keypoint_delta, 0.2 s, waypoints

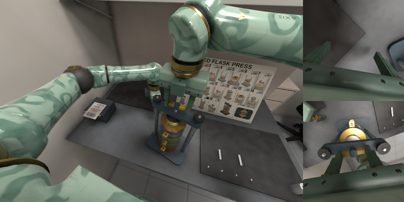R 79 259 234, 2 100 0, 89 -1 -45, 56. L 10 473 439, -2 100 1, 18 1 -98, 110. Base. Camera 536, 0 72 70, 100 0 0

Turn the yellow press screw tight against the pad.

R500499500517500511483501488 L500500500 B500500500
